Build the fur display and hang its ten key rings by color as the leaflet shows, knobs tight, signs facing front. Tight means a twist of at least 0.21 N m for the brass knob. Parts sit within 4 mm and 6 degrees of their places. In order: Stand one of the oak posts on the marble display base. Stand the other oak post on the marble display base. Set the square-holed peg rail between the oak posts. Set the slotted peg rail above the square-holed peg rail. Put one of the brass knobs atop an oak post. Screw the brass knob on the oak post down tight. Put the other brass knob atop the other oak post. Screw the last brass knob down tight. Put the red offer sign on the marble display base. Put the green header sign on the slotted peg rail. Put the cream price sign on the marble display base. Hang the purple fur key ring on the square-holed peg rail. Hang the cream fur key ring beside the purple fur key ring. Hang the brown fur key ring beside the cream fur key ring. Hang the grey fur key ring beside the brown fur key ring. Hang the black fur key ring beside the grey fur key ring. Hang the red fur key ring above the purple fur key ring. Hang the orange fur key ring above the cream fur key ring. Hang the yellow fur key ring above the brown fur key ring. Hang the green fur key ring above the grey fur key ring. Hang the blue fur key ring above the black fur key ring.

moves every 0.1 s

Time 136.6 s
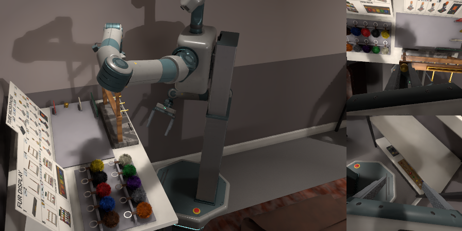C533 R485798661464580453411486544128e594739699 L440674576500600500443500582027e454617494

L501500501500576500500
L502500501500576500500
L502500501500575500500e497506500
L502500501500575500500
L501500501500575500500
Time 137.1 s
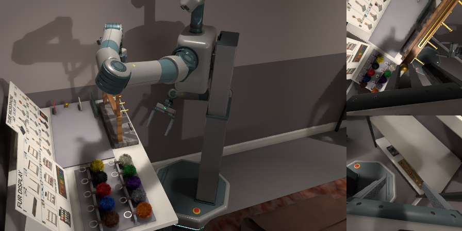C533 R485798661464580453411486544128e594739699 L440674576500600500550500586027e452619494

L501500501500564500500e498505500
L501500501500542500500
hold
hold
hold
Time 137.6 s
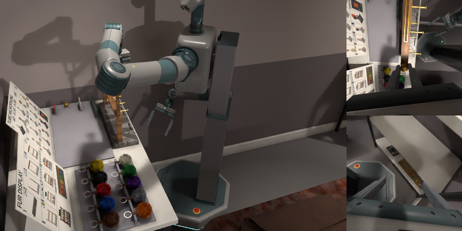C533 R485798661464580453411486544128e594739699 L440674576500600500584500554027e452620494

hold
hold
L502500500500500500515
hold
hold
L501499501
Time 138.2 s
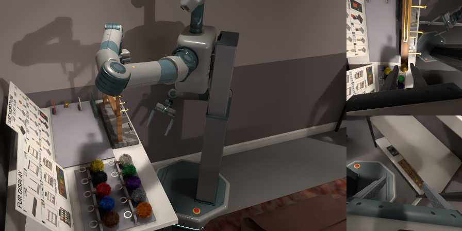C533 R485798661464580453411486544128e594739699 L440675576500600500584500554042e452621494

L501499501500487500500
L501499501500465500500
L501499501500445501500
L501499501500432501500e504493499
L502499501500427500500
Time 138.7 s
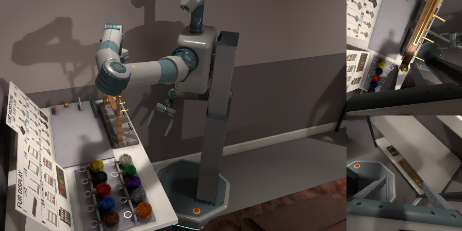C533 R485798661464580453411486544128e594739699 L440675576500600500551500586042e452620494

L502499501500425500500
L502499501500425500500e504492499
L501499501500425500500
L501499501500425500500
L501499501500424501500e504492499
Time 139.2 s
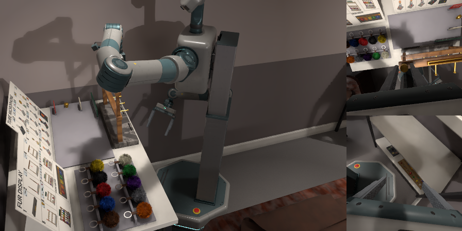C533 R485798661464580453411486544128e594739699 L440675576500600500453500588042e453617494

L501499501500424501500
L502498501500424501500e506490499
L502498501500425500500
L502498501500425500500
L501499501500425500500e504492499
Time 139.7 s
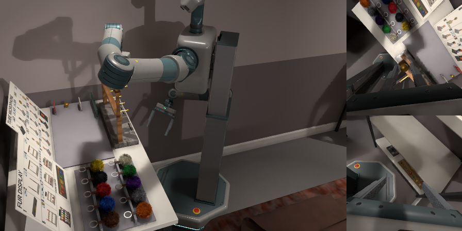C533 R485798661464580453411486544128e594739699 L440674576500600500401500516042e455614494

L501499501500425501500
L501499501500425501500e506490499
L502499500500424501500
L502499501500424500500e505491500
L501499501500424500500
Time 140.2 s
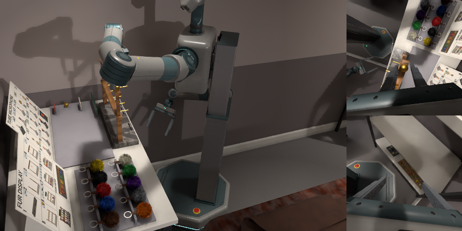C533 R485798661464580453411486544128e594739699 L440674576500600500436500424042e457611494

L501499501500425500500e505489501
L501499500500425501500
L501498501500425501500
L502498501500425501500e506489501
L502499501500424500500
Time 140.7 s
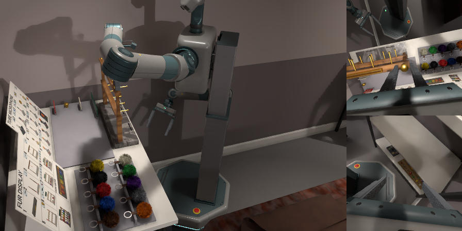C533 R485798661464580453411486544128e594739699 L440674576500600500532500405042e459607494

L501499501500424500500e506487502
L501499501500437500500
L501499500500459500500
hold
hold
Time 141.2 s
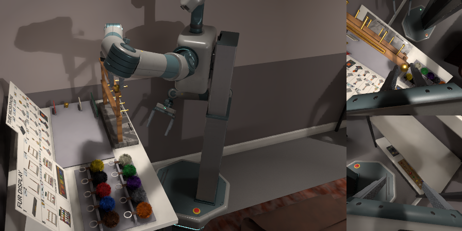C533 R485798661464580453411486544128e594739699 L440674576500600500592500461042e461604494

hold
hold
hold
L501499501499500500460
L501499501499500500460
L501499501500500500460
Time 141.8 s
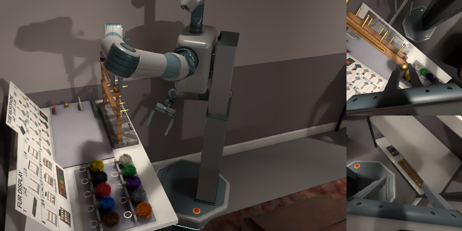C533 R485798661464580453411486544128e594739699 L440674576500600500593500464028e460603495

hold
L502499501500512500500
L502499501500534500500
L502499501500555500500e497507499
L501499501500568500500
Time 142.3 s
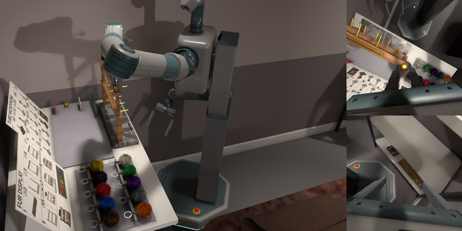C533 R485798661464580453411486544128e594739699 L440674576500600500580500440027e460605494

L502499501500573500500
L502499501500574500500e495510499
L501499501500575500500
L501499501500575500500e496508499
L501499501500575500500
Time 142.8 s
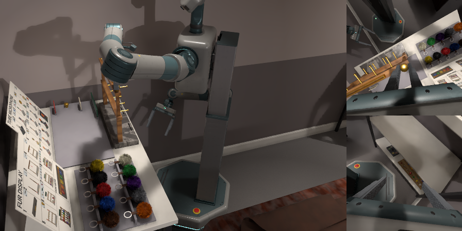C533 R485798661464580453411486544128e594739699 L440674576500600500493500400027e458609494

L501499501500575500500
L502499501500575500500e496509499
L502499500500576500500
L502499501500576500500
L501499501500576500500e496507500
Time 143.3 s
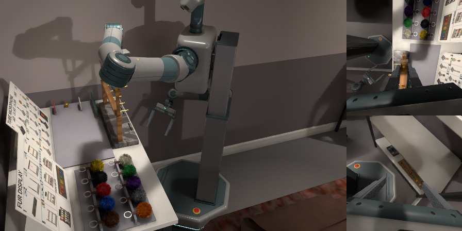C533 R485798661464580453411486544128e594739699 L440675576500600500411500455027e456613494

L501499501500575500500
L501499501500575500500
L501499501500575500500e496508500
L501499501500575500500
L501499501500575500500e497506500
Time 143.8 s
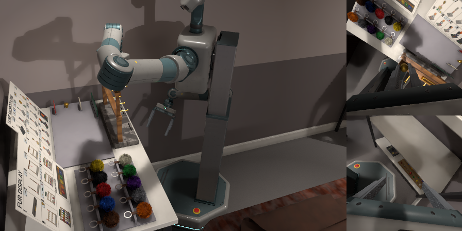C533 R485798661464580453411486544128e594739699 L440675576500600500415500553027e454616494

L501499501500576500500
L502500501500576500500
L502500501500576500500e497507500
L501500501500575500500
L501500500500575500500
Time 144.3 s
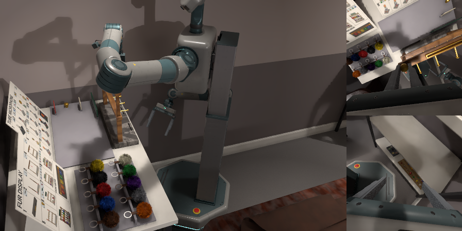C533 R485798661464580453411486544128e594739699 L440675576500600500501500600027e453618494

L501500500500575500500e497507500
L501500501500575500500
L501500501500563500500
L501500501500542501500
hold
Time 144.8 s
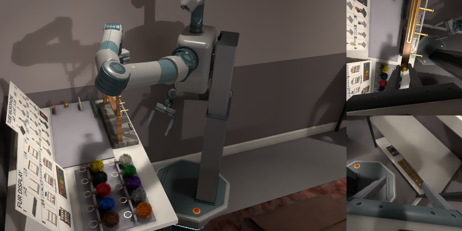C533 R485798661464580453411486544128e594739699 L440675576500600500580500560027e451621494

hold
hold
hold
hold
L501500501500499500515
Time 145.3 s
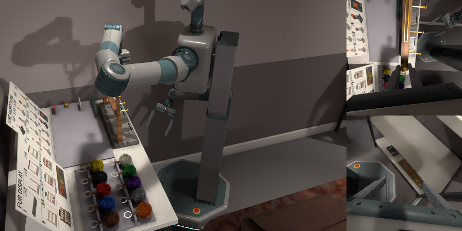C533 R485798661464580453411486544128e594739699 L440675576500600500584500554027e451622494

hold
hold
hold
L502498501500488501500e503495499
L502498501500466501500
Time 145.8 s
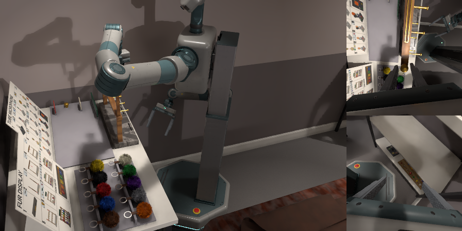C533 R485798661464580453411486544128e594739699 L440675576500600500580500560042e451621494

L502499501500446501500
L501499501500433500500e504493499
L501499501500427500500
L501498501500425500500
L501498501500425500500e504492499
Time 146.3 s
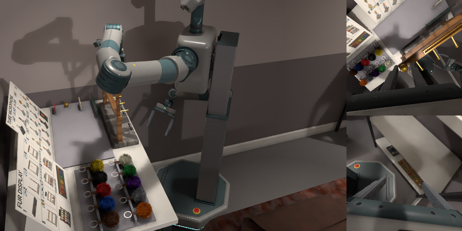C533 R485798661464580453411486544128e594739699 L440675576500600500502500600042e453619494

L501499500500425500500
L501499500500425500500
L502499501500425500500e505492498
L502499501500425501500
L502499501500425501500
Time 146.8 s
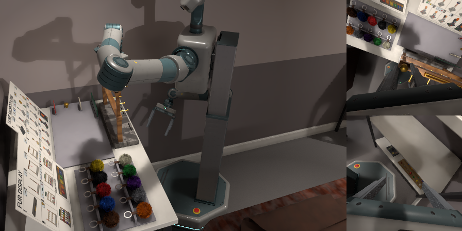C533 R485798661464580453411486544128e594739699 L440675576500600500416500554042e454616494

L502499501500425501500e504492500
L501499501500425500500
L501499501500425500500e505490500
L501499501500425500500
L501498501500425501500
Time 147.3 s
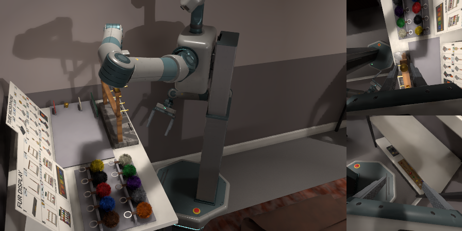C533 R485798661464580453411486544128e594739699 L440675576500600500410500456042e456613494

L502498501500425501500e505491500
L502499501500425501500
L502499501500425500500e506489500
L501499500500425500500
L501499500500425500500
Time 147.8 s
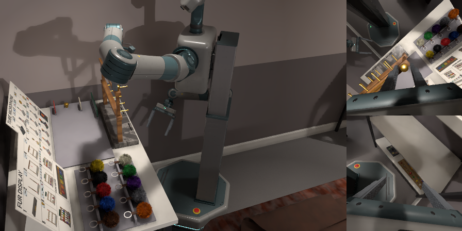C533 R485798661464580453411486544128e594739699 L440675576500600500490500400042e458609494

L501499501500425501500e505490501
L501499501500425501500
L501498501500425501500e506488502
L502498501500425500500
L502499501500437500500
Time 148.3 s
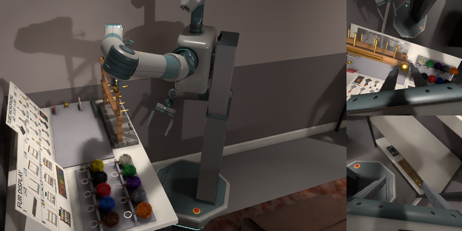C533 R485798661464580453411486544128e594739699 L440675576500600500573500432042e460605494

L501499501500459500500
hold
hold
hold
hold
hold
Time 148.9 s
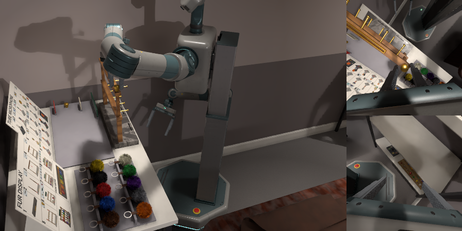C533 R485798661464580453411486544128e594739699 L440675576500600500593500462042e460604494

L502499500500500500460
L502499500500500500460
L502499500500500500460
hold
L501499501
hold
